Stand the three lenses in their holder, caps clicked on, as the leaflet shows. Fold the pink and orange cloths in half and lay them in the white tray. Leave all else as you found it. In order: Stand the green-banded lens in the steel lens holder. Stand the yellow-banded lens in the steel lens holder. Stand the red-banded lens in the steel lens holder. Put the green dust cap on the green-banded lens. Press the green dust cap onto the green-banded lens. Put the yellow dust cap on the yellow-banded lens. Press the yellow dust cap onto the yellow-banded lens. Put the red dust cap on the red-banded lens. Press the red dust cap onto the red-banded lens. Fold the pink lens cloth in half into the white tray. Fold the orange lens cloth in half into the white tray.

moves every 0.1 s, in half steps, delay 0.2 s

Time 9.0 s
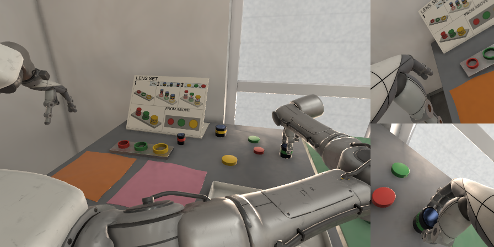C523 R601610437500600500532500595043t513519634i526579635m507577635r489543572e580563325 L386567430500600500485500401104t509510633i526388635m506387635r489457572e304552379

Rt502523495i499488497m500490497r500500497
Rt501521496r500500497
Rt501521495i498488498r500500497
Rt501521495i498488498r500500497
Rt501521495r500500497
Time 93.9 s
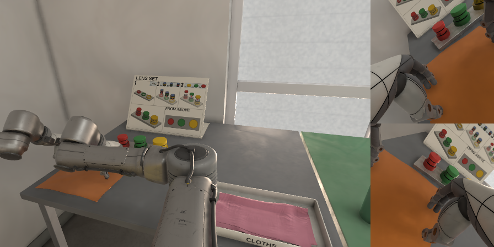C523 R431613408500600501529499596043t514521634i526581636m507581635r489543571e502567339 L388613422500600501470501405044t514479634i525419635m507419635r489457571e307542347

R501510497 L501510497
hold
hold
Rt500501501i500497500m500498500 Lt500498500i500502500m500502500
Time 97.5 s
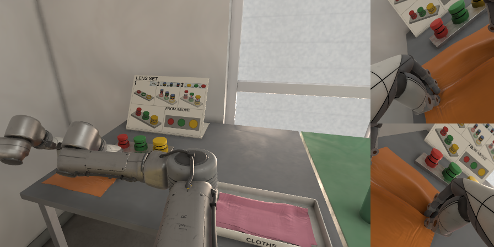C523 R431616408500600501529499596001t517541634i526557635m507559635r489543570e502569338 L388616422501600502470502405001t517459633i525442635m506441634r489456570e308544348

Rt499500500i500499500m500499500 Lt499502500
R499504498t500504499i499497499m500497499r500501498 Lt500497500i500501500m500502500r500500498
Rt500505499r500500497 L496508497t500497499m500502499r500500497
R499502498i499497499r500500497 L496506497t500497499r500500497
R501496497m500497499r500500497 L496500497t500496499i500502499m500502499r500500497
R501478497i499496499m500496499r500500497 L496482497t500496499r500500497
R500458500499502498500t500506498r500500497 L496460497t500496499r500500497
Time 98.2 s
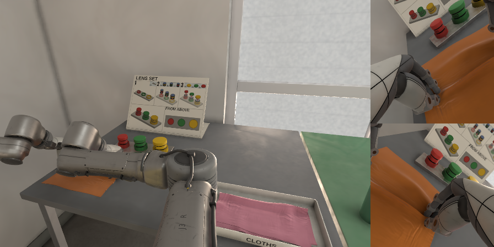C523 R431616408500600501529499596000t517541634i525557635m507559635r489544567e502569338 L388616422501600502470502405001t517459633i525443635m507442634r489456567e308544348

R501440497t500505498r500501497 L498440496498500501500t500498500r500499497
R501434497t500506498i500496499m500498499 L500434496t500498500
R504442498t500506499 L501438497498500501500t500498500m500501500
R502454499498500501500t500506499r500501499 L501452497t500498499i499502500r500499499
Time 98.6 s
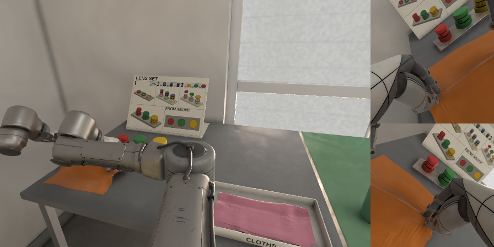C523 R431607408501600500530499595000t517542634i525556635m507556634r489545563e501565339 L387608422500600500470501405000t517457633i526443634m507443634r489456563e307542346

R499474498t500506498 L502472499499500503500t500498499
Rt500506498m499498499 Li499503500m500501500
R501498497t500506498i498495498 Lt500498499
Rt500506498
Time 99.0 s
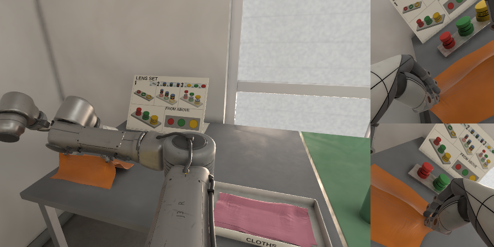C523 R431599408500600499530500595000t517543634i526556636m507556634r489546562e501560339 L387600422499600500470500405000t517457633i525443635m507444634r489454562e307539345

Rt500506498 Lt500497500m500501500
Rt500506498 Lt500497500
R503498496m500498500e500492500
R504500498e503494501 Lt500496499i500503499m500502499
Rt500506498e498500501 Lt500496499
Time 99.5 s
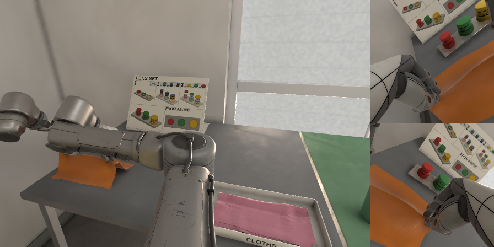C523 R431599408500600500530500595000t517543634i526556636m506555634r489546562e501560339 L387600422499600500470499405000t517456633i525444635m507444634r489454562e307539345

R503498496t500506498 Lt500496499
Rt500506498
Rt500506498
Rt500506498 Li499502499
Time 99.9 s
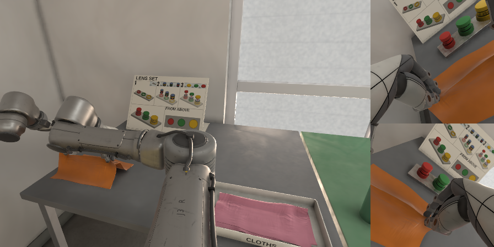C523 R431599408500600500530500595000t517543634i526556636m506555635r489546562e501559339 L387600422499600500470499405000t518456633i525445635m507444634r489454562e307538345

Rt500506498
Rt500506498 Lt500496499
Rt500506498 Lt500497499
Rt500506498 Lt500497499i500502500
Rt500506498 Lt500497499
Rt500506498 Lm500503499
Rt500506498 Lt500496499i499503499
Rt500506498 Lt500496499m500502500
Rt500506498 Lt500496499i499503499
Rt500506498 Lt500495499
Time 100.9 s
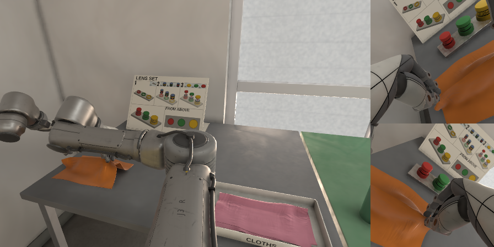C523 R431599408500600500530500595000t517543634i526556636m506555635r489546562e501559339 L387600422499600500470499405000t518456634i525445635m507446634r489454562e307538345

Rt500506498 Li499504499
R501498497t500506498 Lt500495498m500502499
Rt500506498 Lt500497499i500502499m500501500
Rt500506498 Lt500497499r500500501
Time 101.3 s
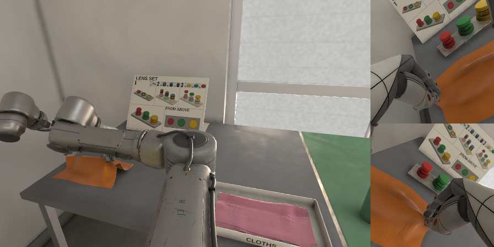C523 R431599408500600500530500595000t517543634i526556635m506555635r489546562e501559339 L387600422499600500470499405000t518456634i525445636m507446634r489454562e307538345

Rt500506498 Lt500497499r500501502
Rt500506498 Lt500497499
Rt500506498 Lt500497499r500501502
Rt500506498 Lt500497499
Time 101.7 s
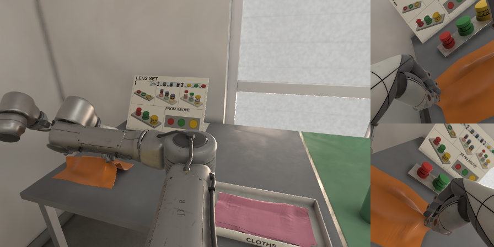C523 R431599408500600500530500595000t517543634i526556635m506555635r489546562e501559339 L387600422499600500470499405000t517456634i526445635m507446635r489455563e307538345

Rt500506498 Lt500497499
Rt500506498 L502498499501500497500t499501500i500498501m500496501r500500501
Rt500506498 L502500499503500496500t498511501i501489502m500487501r500501504
Rt500506498 L501500502t497520501i501478502m501483501r500501506
Rt500506498 L503500501502500499500t497519500i500480500m500480500
Rt500506498 L504500503i499485499m500486500
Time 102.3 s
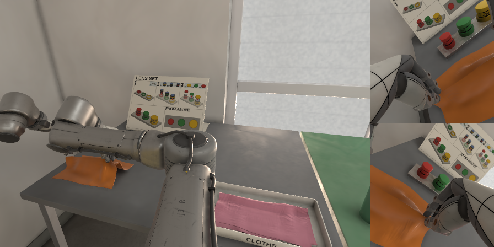C523 R431599408500600500530500595000t517543634i526556635m506555635r489546562e501559339 L388600422501600500470500405000t517458634i526442636m507442635r489456566e307539345

Rt500506498 L503500501i499495498
Rt500506498 L503500501
Rt500506498 L503500501
Rt500506498 L503506501
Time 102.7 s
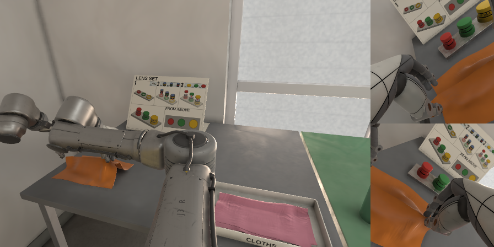C523 R431599408500600500530500595000t517543634i526556635m506555635r489546562e501559339 L388601423501600501470501405039t514477634i526422636m507422636r489457571e307539346

Rt500506498 L502514499
Rt500506498 L501520497
Rt500506498 L501520497
Rt500506498 L501518497
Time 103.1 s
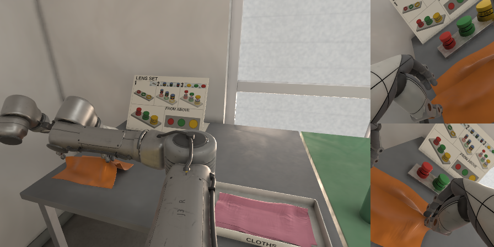C523 R431599408500600500530500595000t517543634i526556635m506555635r489546562e501559339 L388603424501600501470501405039t514477634i526422635m507421636r489457571e308540346

Rt500506498 L501518497
Rt500506498 L503512496
Rt500506498
Rt500506498
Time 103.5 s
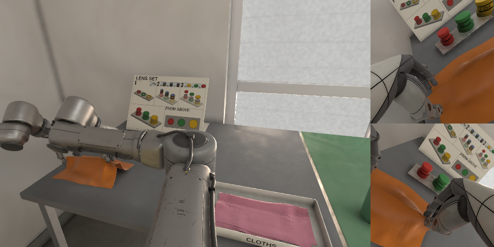C523 R431599408500600500530500595000t517543634i526556635m506555635r489546562e501559339 L388607424501600501470501405040t514477634i526422635m507421636r489457571e308541347

Rt500506498
Rt500506498
Rt500506498
Rt500506498
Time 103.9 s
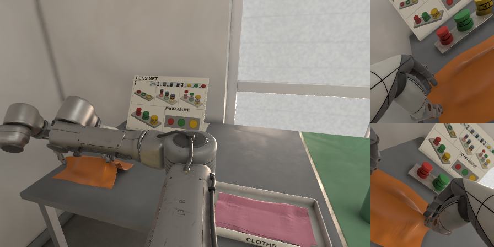C523 R431599408500600500530500595000t517543634i526556635m506555635r489546562e501559339 L388608424501600501470501405040t514477634i526422635m507421636r489457571e308542347

Rt500506498
Rt500506498 L502496499
Rt500506498
Rt500506498
Rt500506498 L501498497
Rt500506498 Lt501496500i500502500m500503500
Rt500506498 L501502497t501493500i500506500m500507500
Rt500506498 L501504497t502490500i500509500m500510500
Rt500506498 L501504497t502489500i500511500m500511500
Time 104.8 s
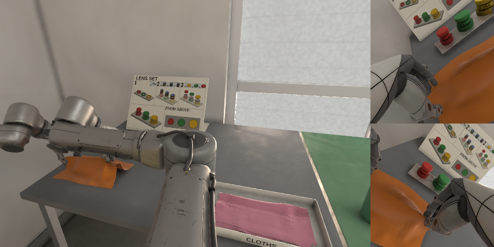C523 R431599408500600500530500595000t517543634i526556635m506555635r489546562e501559339 L388608424501600501470501405038t514477634i526422635m507422636r489457571e308542347

Rt500506498 Lt501496500i500505500m500506500
Rt500506498 L503500496t500497500i500505500m500504500
Rt500506498 Li500501500m500502500
Rt500506498 L501498497t500493498i499504499m499504498r500500499
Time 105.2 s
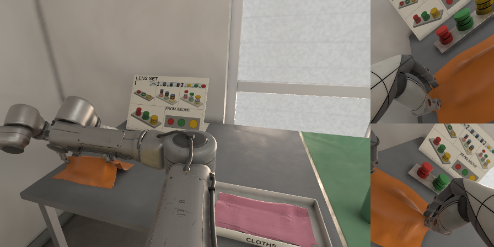C523 R431599408500600500530500595000t517543634i526556635m506555635r489546562e501559339 L388609424501600501470501405016t516465634i526433635m507434636r489457571e308542348

Rt500506498 Lt500499500i500501500m500501500r500500501
Rt500506498 Lt500498499i500502499m500502499r499500500
Rt500506498 Lt499503501i500499501m500498501r500500501
Rt500506498 Lt500501500
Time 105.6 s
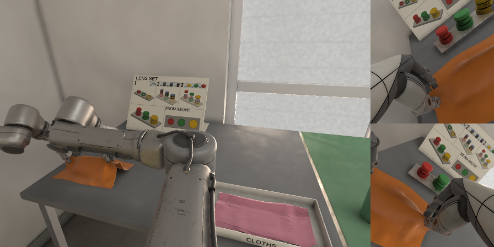C523 R431599408500600500530500595000t517543634i526556635m506555635r489546562e501559339 L388609424501600501470501405011t516463634i525436635m507436635r489457571e308542348

Rt500506498 Lt500501501
Rt500506498 Lt500499501i500502500m500503500
Rt500506498 Lt501496501i500506500m500505500
Rt500506498 Lt501495500i500506500m500505500
Rt500506498 Lt501494500i500506500m500505500
Rt500506498 Lt501494500i500507500m500505500
Rt500506498 Lt501495500i500507499m500506500
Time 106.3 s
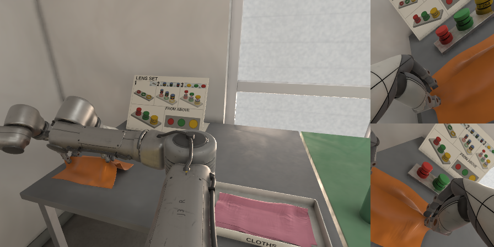C523 R431599408500600500530500595000t517543634i526556635m506555635r489546562e501559339 L388609424501600501470501405005t517461635i525440636m507440636r489457572e308542348

Rt500506498 Lt501494499i500507498m500506499
Rt500506498 Lt501492499i499503499m500502499
Rt500506498 Lt501490497i498505498m500504498r500500499
Rt500506498 Lt502487496i498506498m499505497r500500497
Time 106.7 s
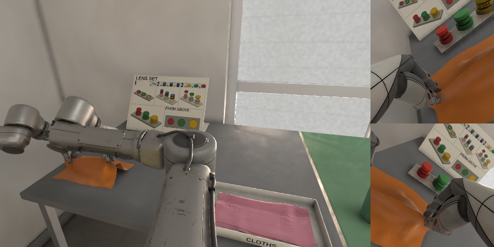C523 R431599408500600500530500595000t517543634i526556635m506555635r489546562e501559339 L388609424501600501470501405000t517459636i526444636m507444636r489457572e308542348

Rt500506498 Lt502488496
Rt500506498 Lt502488496r500500497
Rt500506498 Lr500500497
Rt500506498 Lr500500497
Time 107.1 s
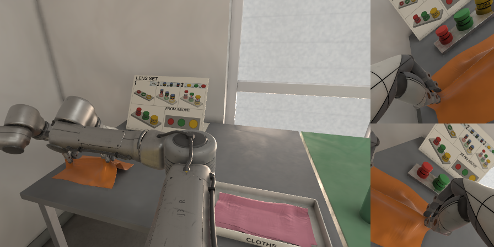C523 R431599408500600500530500595000t517543634i526556635m506555635r489546562e501559339 L388609424501600501470501405000t517458636i527444636m507444636r489457569e308542348

Rt500506498 Lr500500497
Rt500506498 L501494497t502488497r500500497
Rt500506498 L500482496r500499497
Rt500506498 L500468491
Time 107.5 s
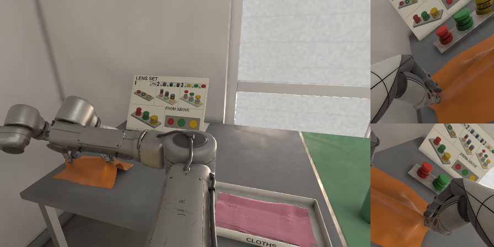C523 R431599408500600500530500595000t517543634i526556635m506555635r489546562e501559339 L388609424501600501470501405000t517458636i527445636m506444636r489457566e308542348

Rt500506498 L500460491498500501500t502488496r500499499
Rt500506498 L500460491t501488496r500498499
Rt500506498 L498464492t501488496
Rt500506498 L499470494t501488496
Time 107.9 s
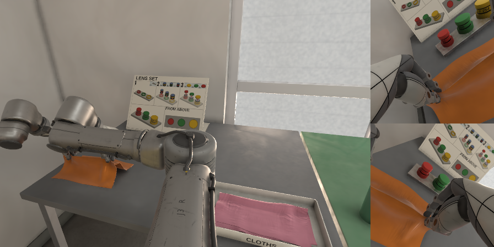C523 R431599408500600500530500595000t517543634i526556635m506555635r489546562e501559339 L388604423501600501470501405000t517457636i527444636m506444636r489456563e307540346

Rt500506498
Rt500506498 L501494497
Rt500506498 Lt501488497
Rt500506498
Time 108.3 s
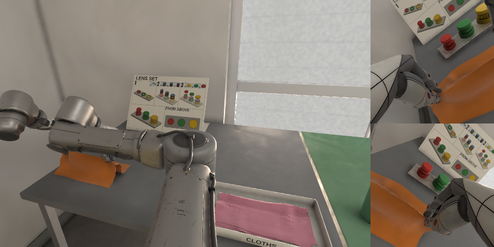C523 R431599408500600500530500595000t517543634i526556635m506555635r489546562e501559339 L388598422501600500470500405000t517457636i527444636m506444636r489454562e307538345

R501492497t500506498 L503492496
R501478497t500506498 L503478496t501488496
R500460496t500506498 L501462497t501488496
R502442495t500506498 L501446497t501488496
R505430493t500506498e495454498 L506434494t501488496
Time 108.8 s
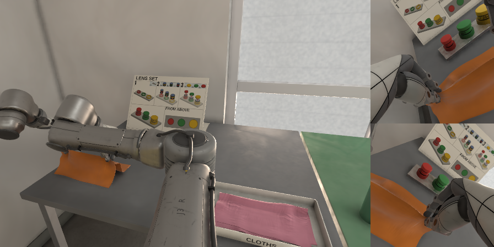C523 R431598408500600500530500595000t517543634i526556635m506555635r489546562e501558339 L388597422501600500470500405000t517457636i527444636m506444636r489454562e307538345

R515426490t500506498e508434494 L515430490e512480505
R527432483t500506498e519436490 L527432483
R542446473t500506498 L545444474
R557462466t500506498 L559462467
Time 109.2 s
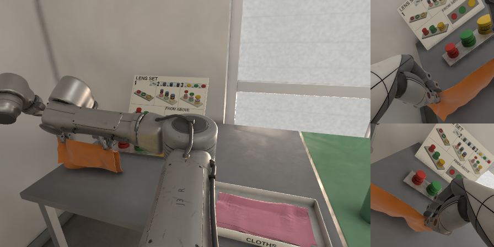C523 R432585407501600500530500595000t517543634i526556635m506555635r489546562e502548338 L389584421501600500470500405000t517457636i527444636m506444636r489454562e308535344

R572478460t500506498 L572478460
R582490454t500506498 L580492455498500501500
R593496449t500506498e591506470 L591496450e552494552
R599498443t500506498e597506460 L600496445e561492556
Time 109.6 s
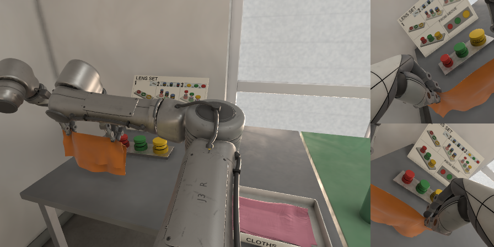C523 R444576401500600500530500595000t517543634i526556635m506555635r489546562e514543335 L401576415501600500470500405000t517457636i527444636m506444636r489454562e313533349

R603500441t500506498e597508453 L603496443e571490557
R604500440t500506498 L603498441
R603498443t500506498 L601498442
R603498441t500506498 L602498444
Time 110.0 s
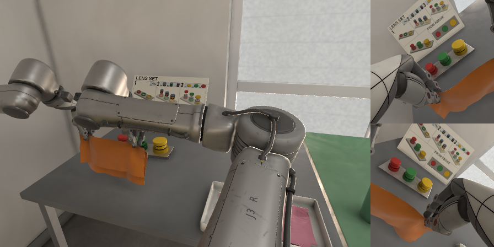C523 R464576390500600501530499595000t517542634i526556635m506555635r489546562e535544326 L421576404500600500470500405000t517457636i527444636m506444636r489454562e325531360

R603500441t500506498 L603498443
R604500440t500506498 L603498443
R603498443t500506498e579506413 L603498441e611486534
R603498441t500506498e573502407 L601498442e615482525
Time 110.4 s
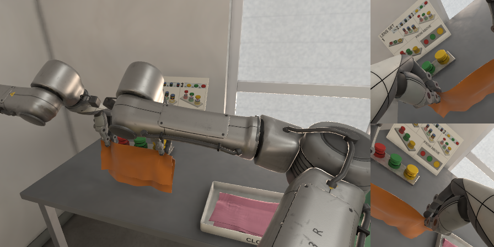C523 R485575378500600500530500595000t517542634i526556635m506555635r489546562e555547312 L443576393500600500470500405000t517457636i527444636m506444636r489454562e345530372

R603498441t500506498e566504402 L601496442
R601498442t500506498e562506395 L602496444
R601498442t500506498 L602498444
R601498442t500506498e546512390 L599498443
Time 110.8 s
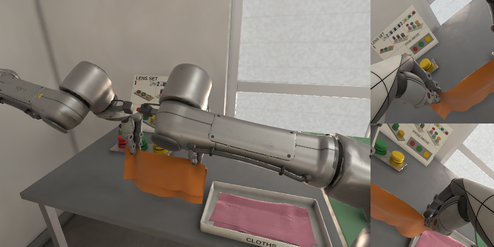C523 R507575366500600500530500595000t517542634i526556635m506555635r489546562e571548292 L464575381500600500470500405000t517457636i527444636m506444636r489454562e369526378

R599498443500502500500t500506498 L599498443
R597498444t500506498 L599498443
R599498443t500506498 L597498444
R597498444t500506498 L595498445e605496467
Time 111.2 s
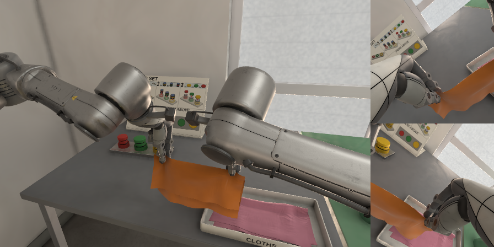C523 R529575354500600500530500595000t517542634i526556635m506555635r489546562e581549267 L487575369500600499470499405000t517457636i527444636m506444636r489454562e395524377

R594496446499500498500t500506498 L593498449501502497500e599496461
R588496452t500506498 L588498452e591498459
R573496459t500506498 L573498459
R559496467t500506498 L559496467
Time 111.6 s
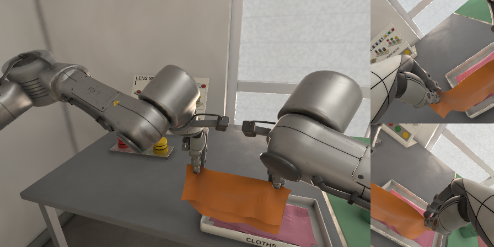C523 R551575343500600500531500595000t517542634i526556635m506555635r489546562e584545241 L508575358499600500470499405000t517457636i527444636m506444636r489454562e418522370

R541498474t500506498 L540498477
R526498482t500506498 L526498484
R511496492t500506498 L510496493
Rt500506498
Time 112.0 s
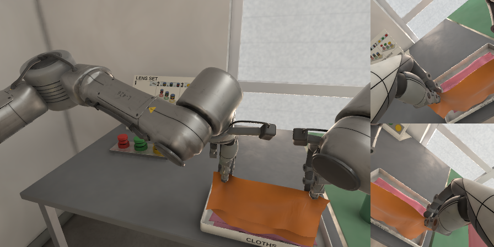C523 R565575335500600500531500595000t517542634i526556635m506555635r489546562e581540226 L522575350500600500469500405000t517457636i527444636m506444636r489454562e431522362

Rt500506498
Rt500506498
Rt500506498
Rt500506498
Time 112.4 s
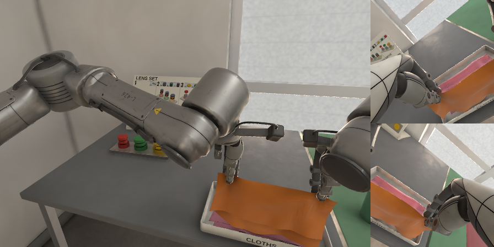C523 R566575334500600500531500595000t517542634i526556635m506555635r489546562e581539225 L523575349500600500469500405000t517457636i527444636m506444636r489454562e433523361

R495498498t500506498
R493498499t500506498 L493500499
Rt500506498
Rt500506498
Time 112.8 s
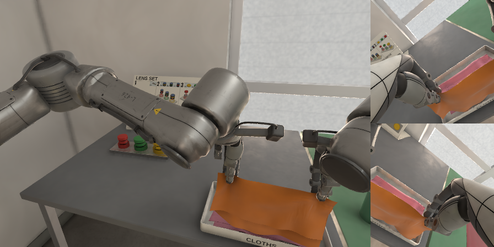C523 R566575334500600500531500595000t517542634i526556635m506555635r489546562e581539225 L524575349501600500469500405000t517457636i527444636m506444636r489454562e433523361

Rt500506498
Rt500506498
Rt500506498
R496498500t500506498 L497500499
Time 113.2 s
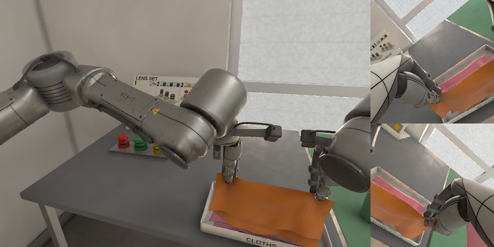C523 R566575334501600500531500595000t517542634i526556635m506555635r489546562e581539225 L523575349501600500469500405000t517457636i527444636m506444636r489454562e432523362

R496514502t500506498 L497514499
R498532505t500506498 L496530500
R500544513t500506498 L499544507
R503548519t500506498 L501550515
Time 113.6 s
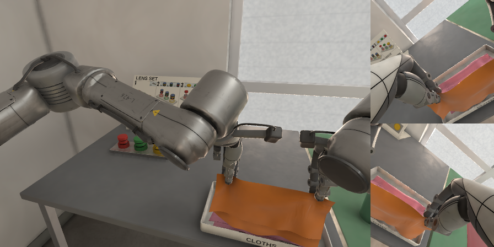C523 R566576335501600500531500595000t517543634i526556635m506555635r489546562e581540225 L523577349501600500469500405000t517457636i527444636m506444636r489454562e432523362

R505550522500502500500t500506498 L503550523
R506548524t500506498 L505548527
R506546528498500501500t500506498 L507544530498500501500
R509540534496500500500t500506498 L509540534496500502500e504528507
